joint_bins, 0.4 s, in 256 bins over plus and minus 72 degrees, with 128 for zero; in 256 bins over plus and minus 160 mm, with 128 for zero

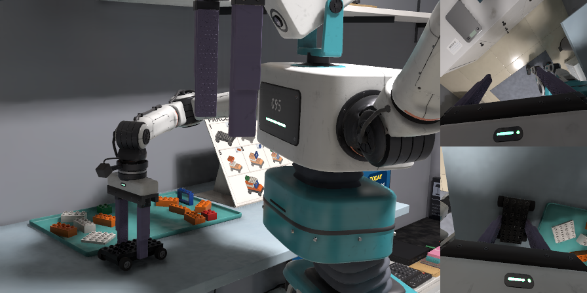R joints 70 62 -82 120 76 -86 29, 381 -261 32, 0 0 -100, 49 -87 0, 63. L joints -6 133 24 82 132 -107 10, 372 427 428, 0 0 -100, 0 -100 0, 128. Torso joints 387. Base. Camera 537 1010 507, -26 -95 -18, -96 27 2

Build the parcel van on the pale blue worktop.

127 128 127 127 127 129 128 105 128 128 128 128 128 128 128 255 128 128 128 128
